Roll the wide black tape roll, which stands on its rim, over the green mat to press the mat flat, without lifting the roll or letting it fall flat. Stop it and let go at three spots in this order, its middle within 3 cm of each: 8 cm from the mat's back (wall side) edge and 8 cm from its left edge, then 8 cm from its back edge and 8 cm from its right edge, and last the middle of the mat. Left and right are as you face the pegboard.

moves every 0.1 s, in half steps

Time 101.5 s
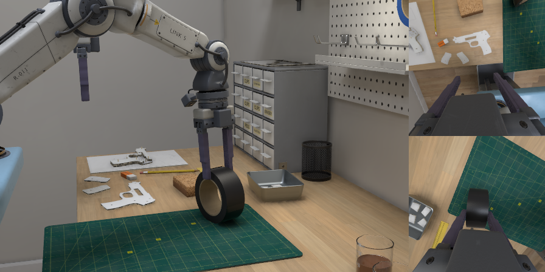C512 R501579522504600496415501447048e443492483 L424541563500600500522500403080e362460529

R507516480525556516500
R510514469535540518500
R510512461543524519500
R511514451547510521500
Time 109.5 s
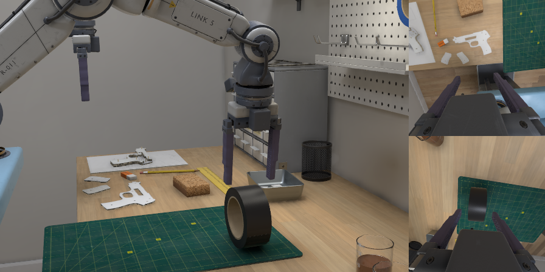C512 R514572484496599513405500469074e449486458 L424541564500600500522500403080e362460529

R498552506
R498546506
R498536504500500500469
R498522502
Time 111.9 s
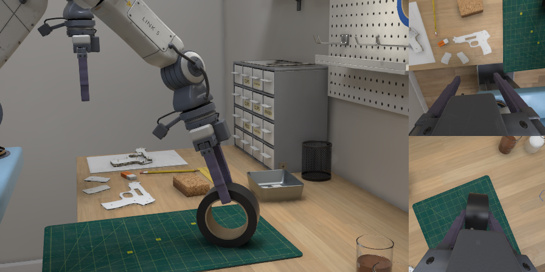C512 R504581490535593493479500402048e434476466 L424541564500600500522500403080e362460529

R423528515492500468500
R423532515495500480500
R423538515497500490500
R427542515498500496500
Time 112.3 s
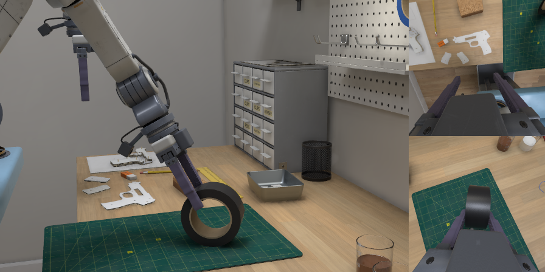C512 R491585492547588490479500402048e425472470 L424541563500600500522500403080e362460529

R435544512500500496500
R443542510
R450540507500500498500
R462538504
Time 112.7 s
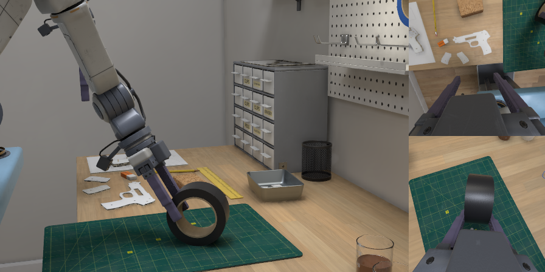C512 R482590494549587489479500402048e423473474 L424541564500600500522500403080e362460529

R474528504500500500500
hold
R494510500
hold
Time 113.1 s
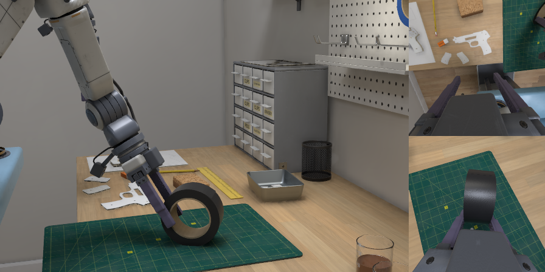C512 R479593495550586489479500402048e423474476 L424541563500600500522500403080e362460529

hold
hold
R500500500500500500500
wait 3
R500500500500500500524
hold
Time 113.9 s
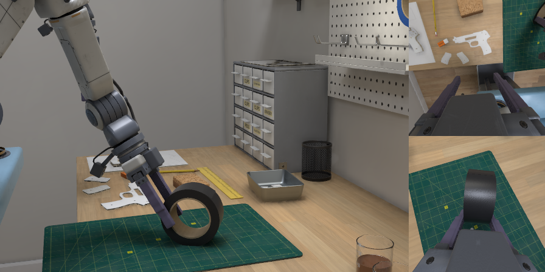C512 R479593495549586489479500402066e423474476 L424541563500600500522500403080e362460529

hold
hold
R502496498500500506500
R506490496503500518500
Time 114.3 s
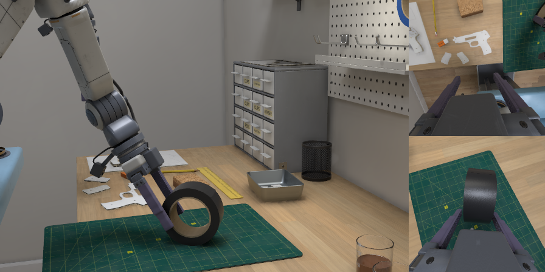C512 R479593495549587489479500402072e423474476 L424541564500600500522500403080e362460529

R512480495506500528500
R514474497508500534500
R516470499508500536500
R516470499509500540500
